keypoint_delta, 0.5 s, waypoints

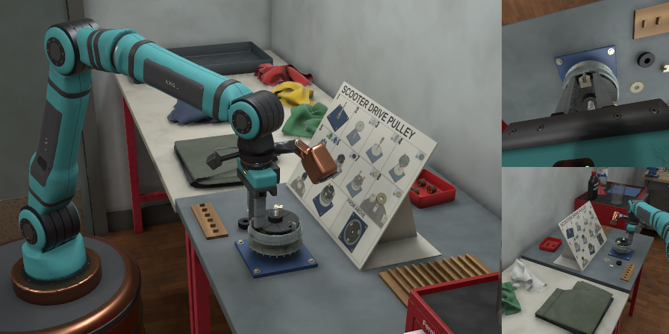R 5 685 1239, -1 100 0, -33 0 94, 26. Base. Camera 786, 0 42 91, 100 1 0

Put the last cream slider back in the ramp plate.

R491471548496500496531500501 B500500500
